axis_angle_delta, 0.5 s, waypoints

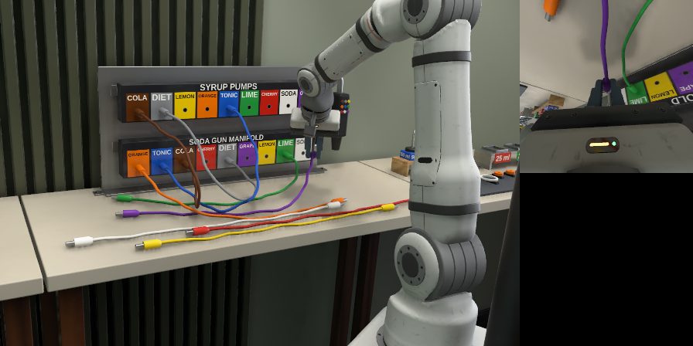R 468 -307 97, 22 -44 -87, 89 45 -1, 14. Base. Camera -145 845 421, 53 -80 -28, -82 -57 5

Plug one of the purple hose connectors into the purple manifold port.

position: 7.1 7.2 -1.3; rotation: 0.01 0.00 1.00 28.8; gripper: 0.0
base: -0.1 0.0 0.0
